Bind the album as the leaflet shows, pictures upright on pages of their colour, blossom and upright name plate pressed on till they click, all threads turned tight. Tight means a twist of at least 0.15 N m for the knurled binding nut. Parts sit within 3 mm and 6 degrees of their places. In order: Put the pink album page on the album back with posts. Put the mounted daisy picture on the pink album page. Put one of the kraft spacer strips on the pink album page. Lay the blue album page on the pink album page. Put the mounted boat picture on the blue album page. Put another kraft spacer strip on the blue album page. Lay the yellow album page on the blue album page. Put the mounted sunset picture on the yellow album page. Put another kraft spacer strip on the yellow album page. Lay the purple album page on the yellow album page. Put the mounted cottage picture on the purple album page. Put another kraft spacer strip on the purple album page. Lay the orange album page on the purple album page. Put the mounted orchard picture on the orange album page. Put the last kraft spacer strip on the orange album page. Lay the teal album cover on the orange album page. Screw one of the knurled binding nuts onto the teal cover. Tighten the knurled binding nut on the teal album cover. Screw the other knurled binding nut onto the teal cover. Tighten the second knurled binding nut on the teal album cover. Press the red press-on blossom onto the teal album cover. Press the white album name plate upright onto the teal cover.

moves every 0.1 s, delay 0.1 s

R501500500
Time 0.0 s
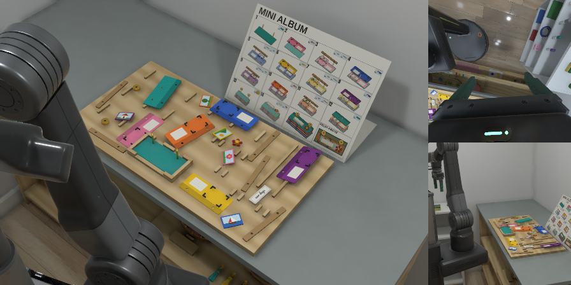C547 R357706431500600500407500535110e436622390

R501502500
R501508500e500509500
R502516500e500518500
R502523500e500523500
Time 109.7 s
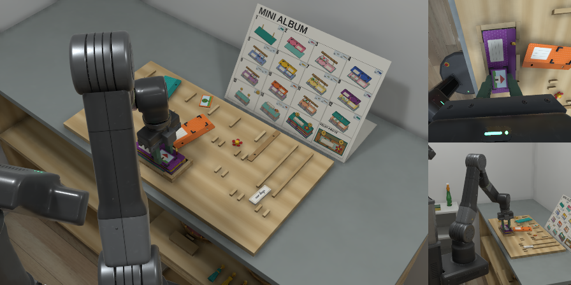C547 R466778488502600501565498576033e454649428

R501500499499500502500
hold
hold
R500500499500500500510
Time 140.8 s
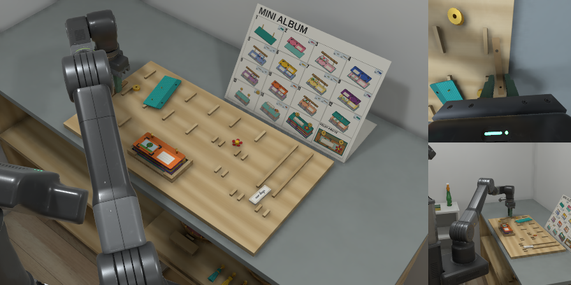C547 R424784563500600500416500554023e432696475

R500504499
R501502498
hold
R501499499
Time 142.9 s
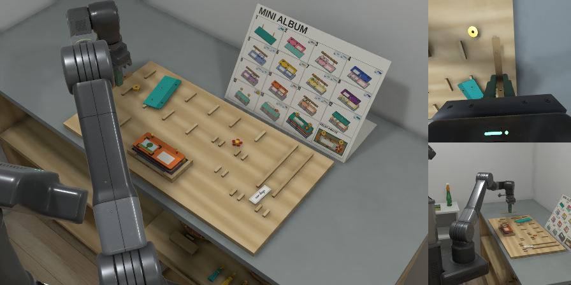C547 R430771555500600500429500571014e436682467

R535499447500538500500
R536499446499538500500
R536499447499537500500
R536499447500537500500
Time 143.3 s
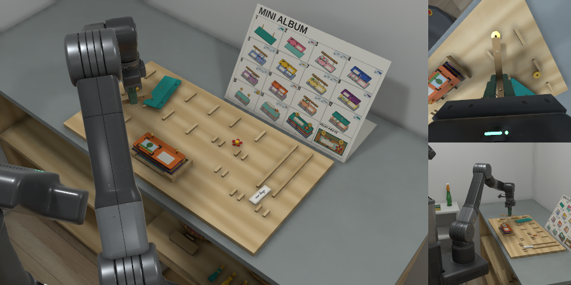C547 R444770533500600500477500597014e444665452

R536499447500538500500
R535499447499538500500
R533499451499536500500
R530499456499531500500
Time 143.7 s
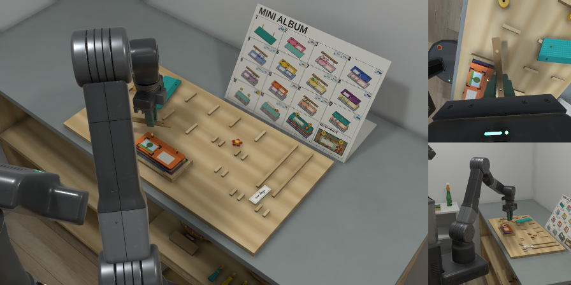C547 R459770510500600500532500595014e452654438

R521499468500522500500
R512499481500514499500
R506499491
hold
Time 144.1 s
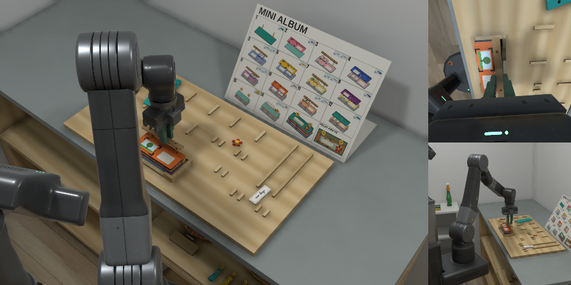C547 R469770496500600500564500577014e456649429

R500500499500500500500
hold
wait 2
R500501499501500501500
R500503499501500502500
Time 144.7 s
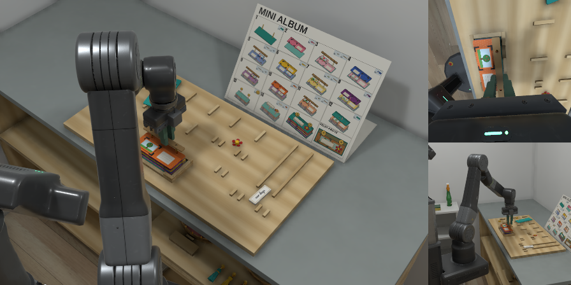C547 R469770496500600500564500577014e456649429

R500504499
R500503499
R500504499
R500505499
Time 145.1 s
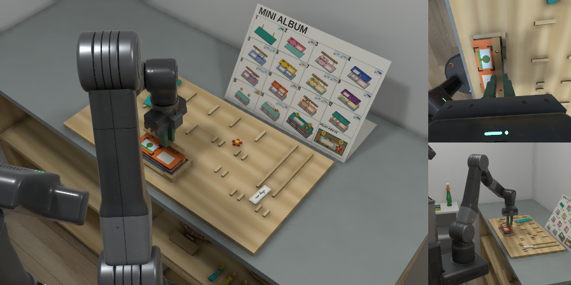C547 R469772496498600501564501577014e456650429

R500507499
R500507499
R500506499
R500505500
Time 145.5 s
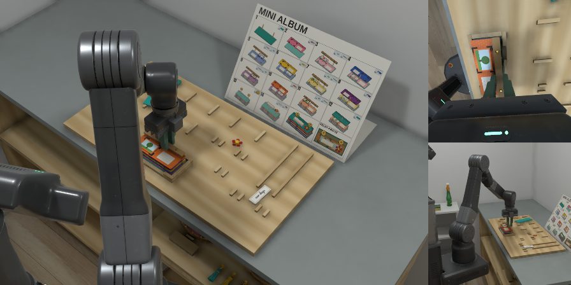C547 R469775496499600501564500577014e456651432

R500505500
hold
hold
R501500499500500500510
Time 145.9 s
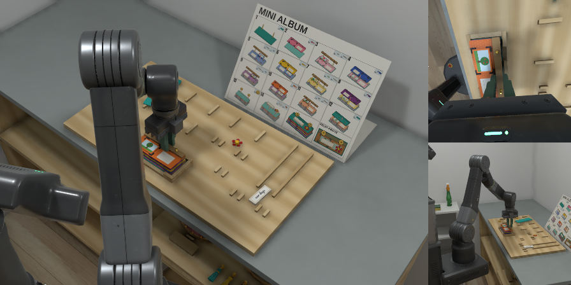C547 R469776496498600501564501577014e456651433

R501500499500500500508
hold
R500499499
hold
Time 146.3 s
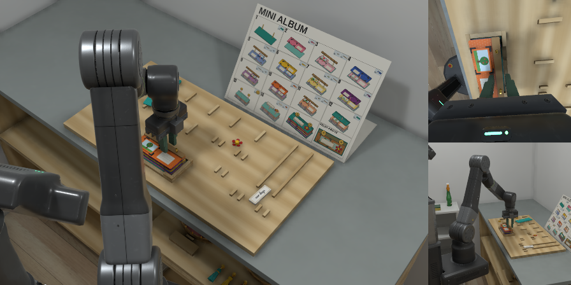C547 R469777496498600501564501577022e456651433

hold
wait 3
R500495499
R500488502500498500500
R499477511500491500500
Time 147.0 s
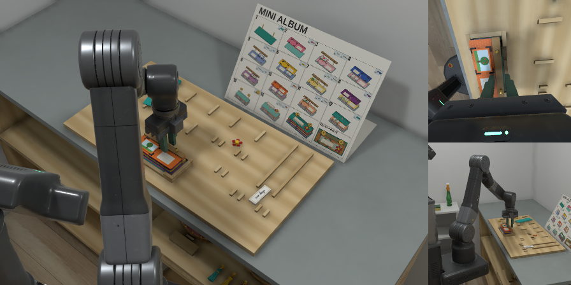C547 R469776496498600501564501577022e456651432

R497471521500482500540
R495476536501469499540
R494488549501459499540
R493501556500454499540
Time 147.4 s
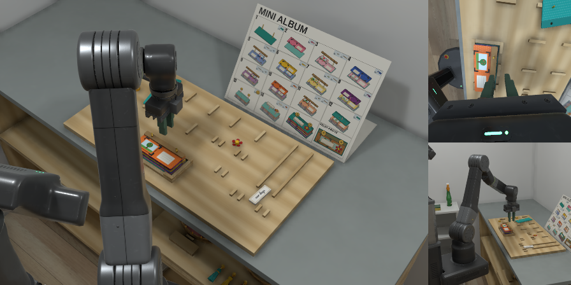C547 R468765508499600501534499594022e455653436

R493511559500452499540
R492517559501451499531
R492519558501450500500
R493519557501451500500
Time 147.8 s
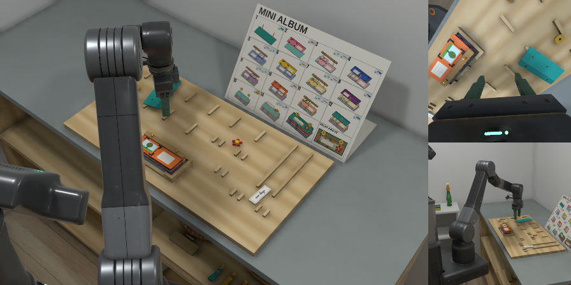C547 R464770534500600500464500593068e453668456

R493520556501453500500
R494518547501460500500
R495515535501470500500
R498509520501482500500
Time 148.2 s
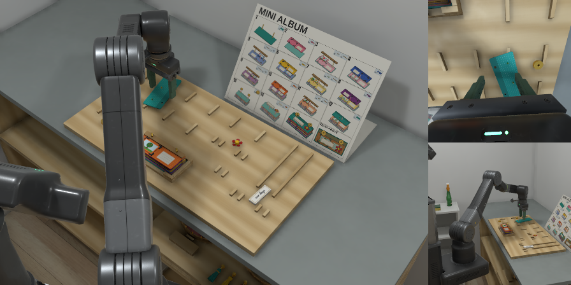C547 R462778554500600500418500558068e452682469

R499504508501492500500
hold
R500499499500500500500
hold
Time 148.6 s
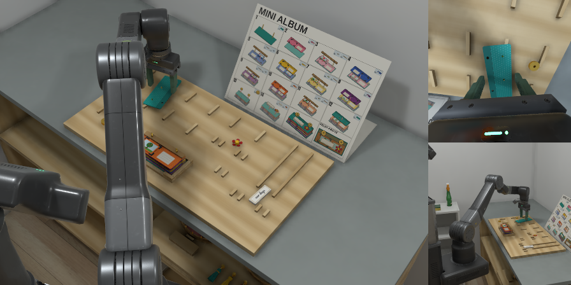C547 R461780560500600500410500543068e451688473

hold
R501502499
R501505499
R500507499
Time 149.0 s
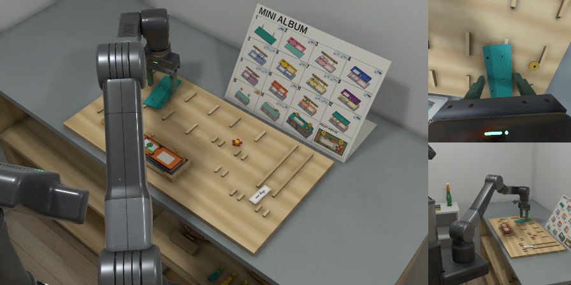C547 R461781560500600500410500543068e451689474

R500507499
R500505499
R501503498
hold
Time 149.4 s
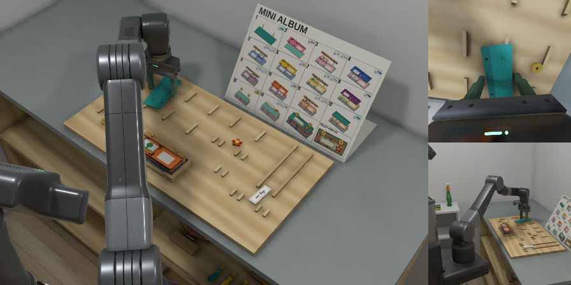C547 R461784560500600500410500543068e451690475

hold
hold
R500499499500500500484
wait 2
R501499499
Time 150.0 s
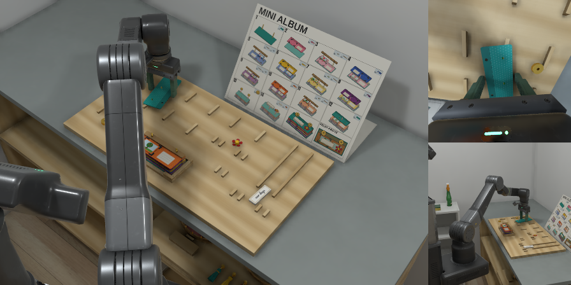C547 R461785560500600500410500543068e451690475

hold
hold
hold
R500499499501500500490
hold
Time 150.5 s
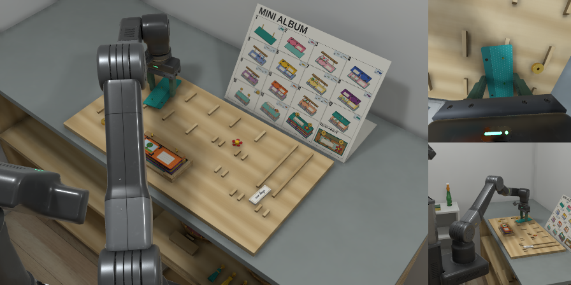C547 R461785560500600500410500543059e451690475

hold
R501499499500500500500
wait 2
R500494499
R500486496500498500500
R500473487500493500500
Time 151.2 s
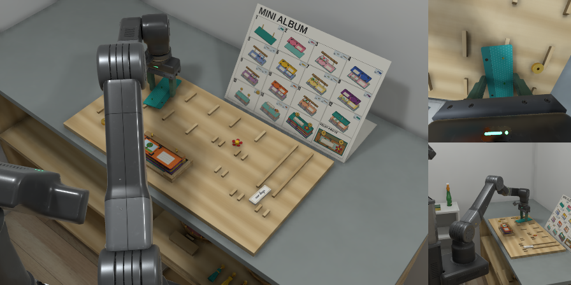C547 R461784560500600500410500543059e451690474

R501465475500487500500
R502469459500478500500
R502480446500470500500
R502490440500466500500
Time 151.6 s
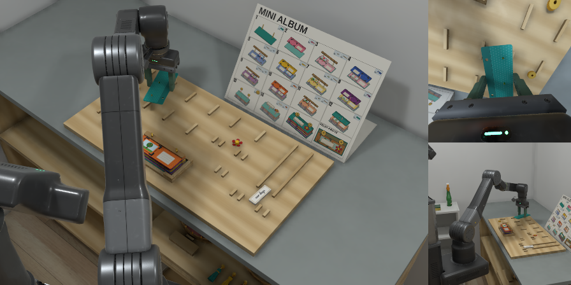C547 R461772550500600500403500524059e452677465

R502496437499464500500
R503500436499464500500
R503499436500464499500
R503499437500464499500
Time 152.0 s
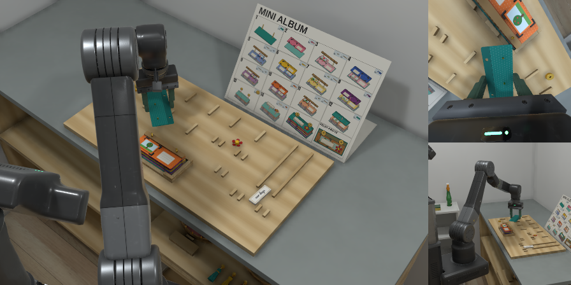C547 R462770524499600500404500473059e453660447

R502499440499466500500
R502499451499472500500
R501499464500480500500
R500500479500489500500
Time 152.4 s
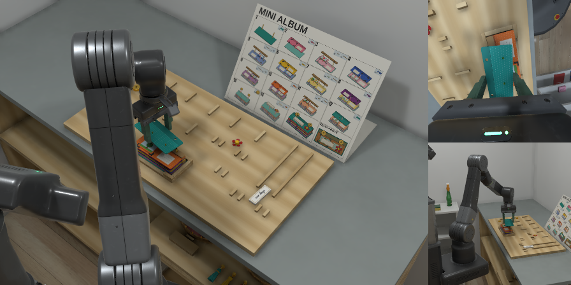C547 R463770498500600501431500428059e453649428

R500500492499495500500
hold
R501499499
hold
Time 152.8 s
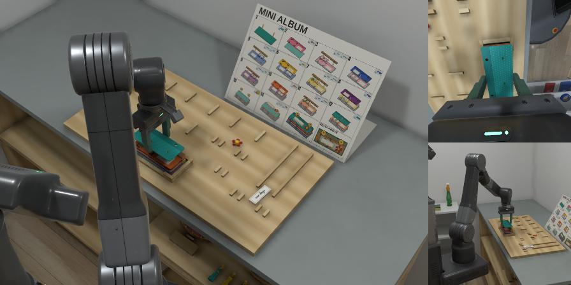C547 R463770494500600500436500423059e454648427

R500499499
hold
R500502499
R501505499501500499500
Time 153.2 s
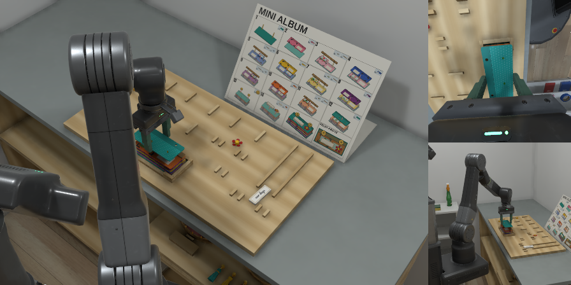C547 R463770494500600500436500423059e453648427

R501506499
R500505499
R500504499
R500505499
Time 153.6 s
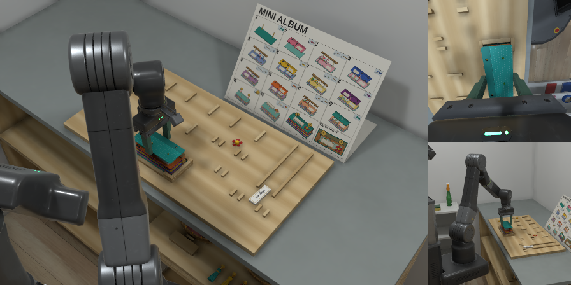C547 R463773494501600501436501423059e453649428

R500506499
R500505499
R501504499
R501503499
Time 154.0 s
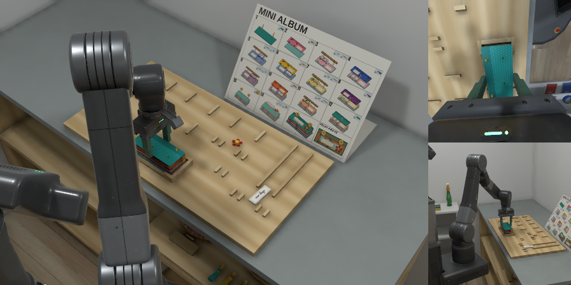C547 R463775494501600500436501423059e453650430

hold
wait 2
R500499499500500500510
R500499499500500500508
hold
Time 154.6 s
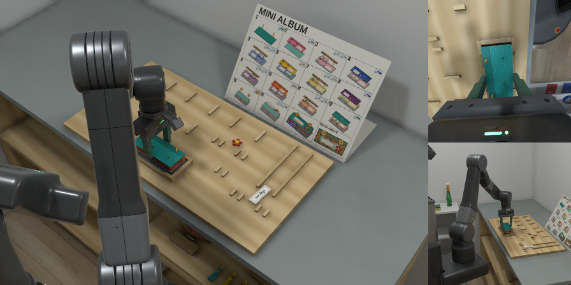C547 R463776494501600500436501423059e453650430

hold
hold
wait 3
R500495500
R498488501500498500500
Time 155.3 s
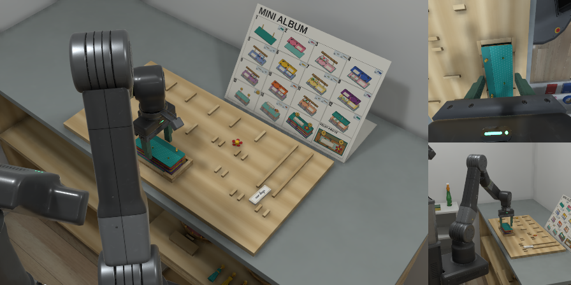C547 R463776494501600500436501423067e453650430

R491478507500493500500
R482472514500486500464
R470479524499475500500
R460493532499467499500
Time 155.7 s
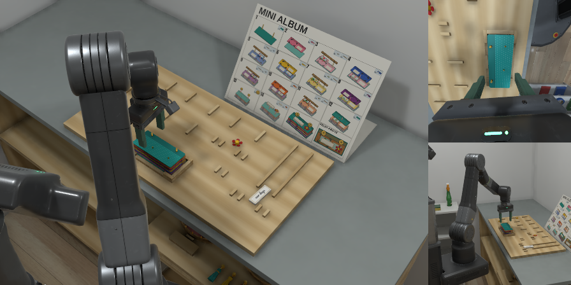C547 R455765500501600500454501411067e450649428

R454509538498463499500
R452518539499462500500
R452523539499461501500
R454523537499462501500
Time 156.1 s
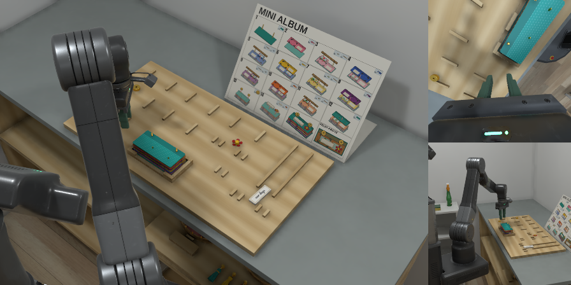C547 R435772517502600498509498400031e440659443

R461521532499468501500
R471518524499476501500
R484511514500486501500
R493505506501494501500
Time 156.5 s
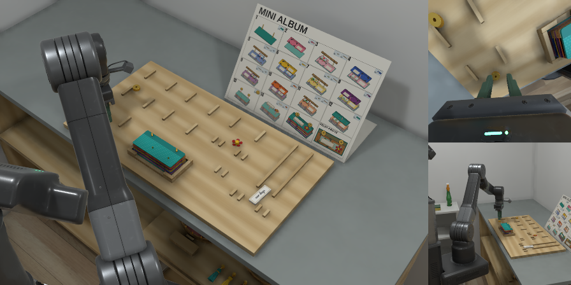C547 R422780528503600497544496410031e432670454

R498501501501498501500
hold
hold
hold
R501502499
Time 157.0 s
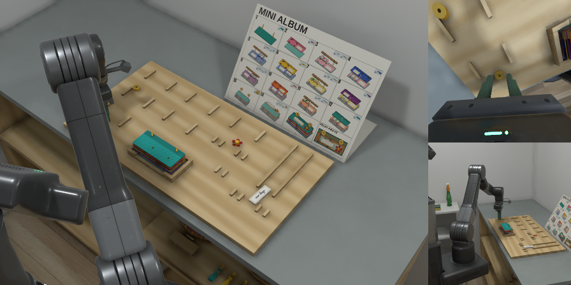C547 R421780529502600497546497411031e431670454

R500506499500501500500
R500508499
R501508499
R501506499
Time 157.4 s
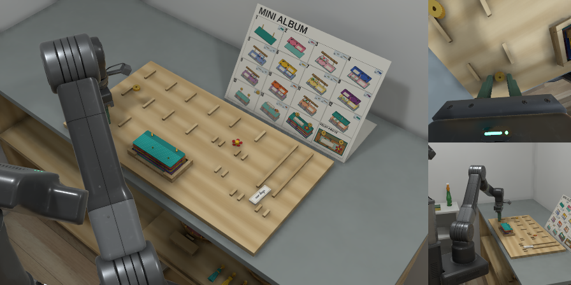C547 R421784529502600497545497411031e431672455

R501504499
hold
hold
R500499499500500500487
hold
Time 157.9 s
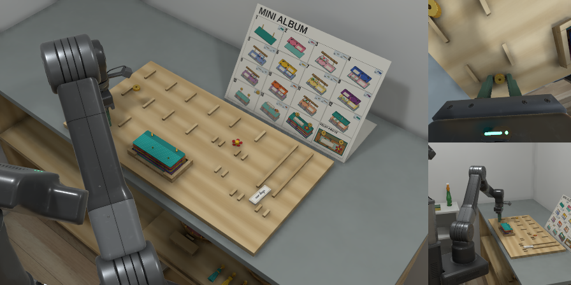C547 R421785529502600497545497411031e431672456

hold
hold
hold
hold
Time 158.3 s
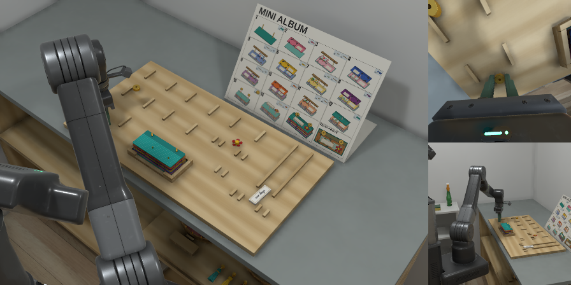C547 R421785529502600497545496411022e431672456

hold
R501499499501500500494
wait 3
R504494497500498500500
R509487494500493500500
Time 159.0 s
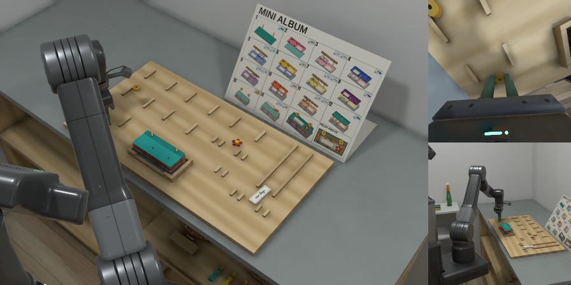C547 R422785529502600498546497411022e431671455

R521473486500483501500
R534463477500474501500
R545465471501466502500
R550476467501461501500
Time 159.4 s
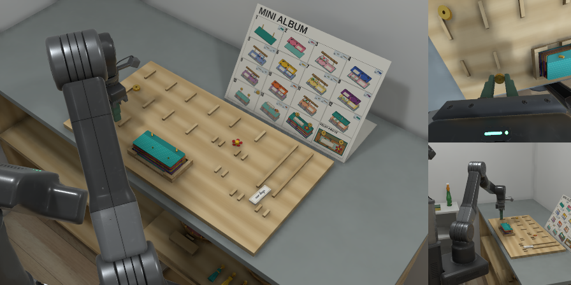C547 R435772520501600499574499433022e440660445

R551489467500459501500
R548498469500461501500
R537502475501470500500
R525501483501480500500
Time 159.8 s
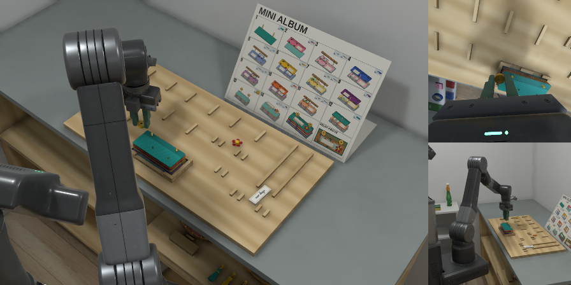C547 R454770508499600501598501481022e450653435

R513500491500490500500
R505500496500496500500
hold
R500500499
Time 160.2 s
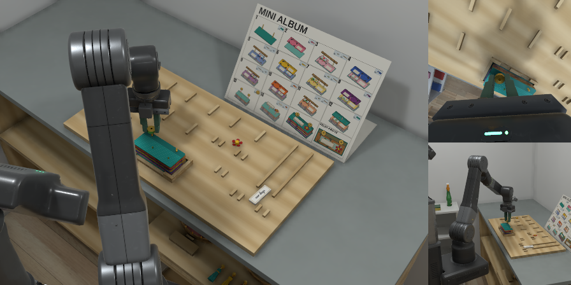C547 R458770506499600501600501491022e451652434

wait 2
R500500499
R500501499
R500502499
R500502499
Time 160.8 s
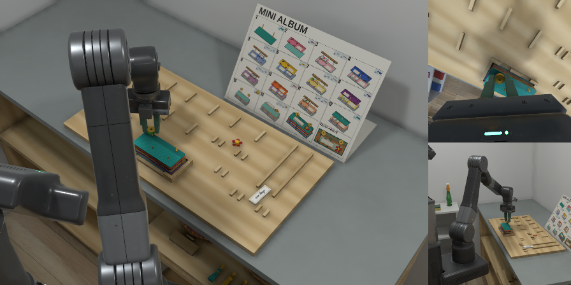C547 R458771506499600501600501490022e451652434

R500503499
R501504499
R501504499
R500503499
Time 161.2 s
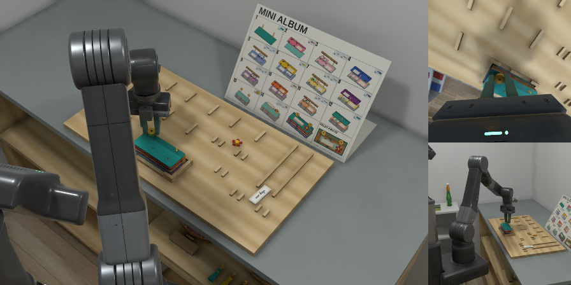C547 R458772506499600501600501490022e451653435

R500502499
hold
hold
R500501499500525500500
R500501499500550500500
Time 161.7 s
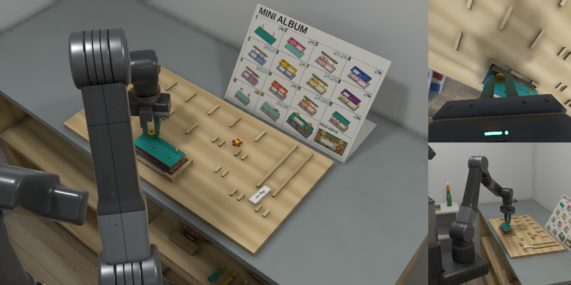C547 R458773506500600501600501490022e451653436

R500501499500560501500
R500501499500560501500
R500501499500561501500
R500501499500561500500
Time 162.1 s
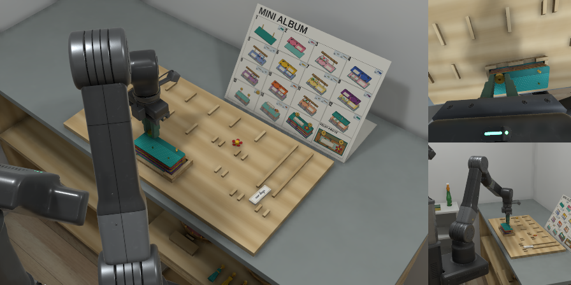C547 R458773506500600501554501416022e451653436

R500501499500561500500
R500501499500561500500
R500501499500561501500
R500501499500561501500
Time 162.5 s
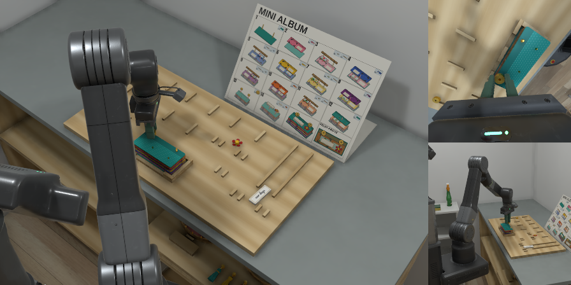C547 R458773505501600501468501405022e451653436

R500501499500562501500
R500501499500562500500
R500501499500561500500
R500500499500561501500
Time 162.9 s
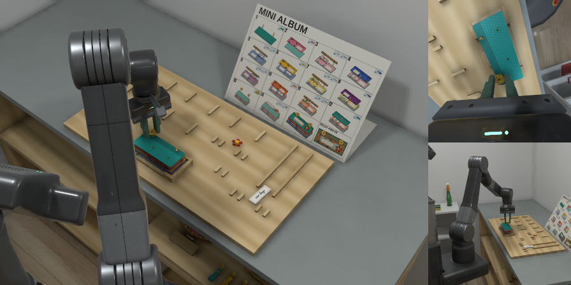C547 R458773505501600500410501456022e451653436

R500501499500561501500
R500501500500561500500
R500500500500561500500
R501500499500561501500
